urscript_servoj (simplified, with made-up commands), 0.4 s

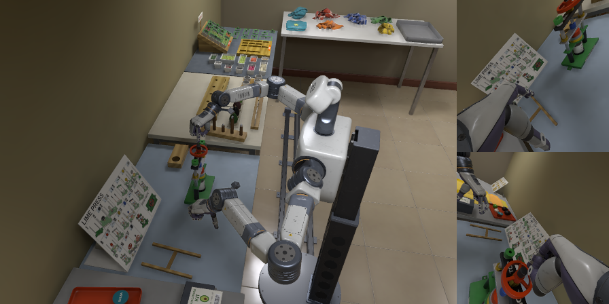R joints 91 41 -86 95 105 -39 -11, 596 -30 1084, 8 33 -94, 48 82 33, 0, tips 22 44 81, 17 47 124, 6 44 74, -10 40 67, -23 38 60. L joints 118 94 -122 135 67 -55 32, 419 328 983, 0 0 -100, -97 26 0, 96, tips 15 10 124, 24 -100 126, 7 -104 125, -10 -40 66, -22 -39 59. Torso joints 703. Base. Camera 26 1223 2088, 25 -75 -62, -94 -33 2
right: servoj([1.5812, 0.7167, -1.5025, 1.6584, 1.8381, -0.6872, -0.1974])
right: rq_move(255)
right: set_thumb([0.022, 0.044, 0.081])
right: set_index([0.017, 0.047, 0.124])
right: set_middle([0.006, 0.044, 0.074])
right: set_ring([-0.010, 0.040, 0.067])
right: set_little([-0.023, 0.038, 0.060])
left: servoj([2.0577, 1.6428, -2.1365, 2.3509, 1.1653, -0.9672, 0.5624])
left: rq_move(0)
left: set_thumb([0.015, 0.010, 0.124])
left: set_index([0.024, -0.100, 0.126])
left: set_middle([0.007, -0.104, 0.125])
left: set_ring([-0.010, -0.040, 0.066])
left: set_little([-0.022, -0.039, 0.059])
set_torso([0.703])
set_base([0.000, 0.000, 0.0000])

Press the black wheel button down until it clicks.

right: servoj([1.5560, 0.7189, -1.5079, 1.6629, 1.8230, -0.6660, -0.2039])
right: set_index([0.018, 0.048, 0.125])
right: set_middle([0.006, 0.043, 0.075])
left: servoj([2.0570, 1.6433, -2.1373, 2.3507, 1.1645, -0.9664, 0.5621])
left: set_thumb([0.015, 0.009, 0.124])
left: set_index([0.024, -0.103, 0.125])
left: set_ring([-0.010, -0.041, 0.065])
left: set_little([-0.021, -0.039, 0.060])
set_base([0.000, 0.000, 0.0003])
